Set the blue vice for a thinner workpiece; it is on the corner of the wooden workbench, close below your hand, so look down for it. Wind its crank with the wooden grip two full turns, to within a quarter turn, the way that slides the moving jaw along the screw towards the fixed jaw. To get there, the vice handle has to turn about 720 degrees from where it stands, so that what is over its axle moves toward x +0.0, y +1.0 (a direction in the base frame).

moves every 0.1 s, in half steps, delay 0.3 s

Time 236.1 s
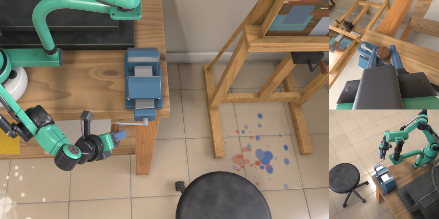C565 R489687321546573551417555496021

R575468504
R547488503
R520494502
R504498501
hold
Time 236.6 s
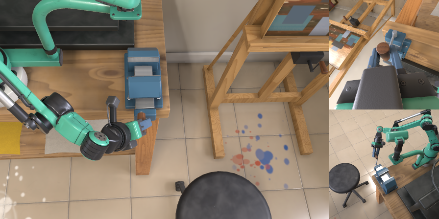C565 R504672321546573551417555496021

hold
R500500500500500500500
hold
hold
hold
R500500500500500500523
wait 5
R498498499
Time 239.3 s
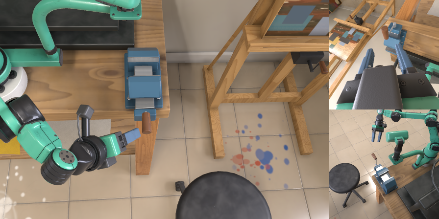C565 R494652307546573551417556496044

hold
hold
hold
hold
hold
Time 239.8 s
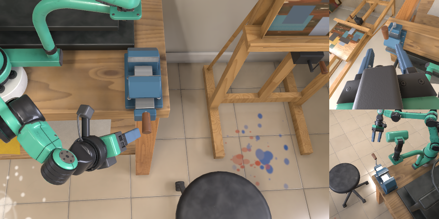C565 R494652307546573551417556496044

done
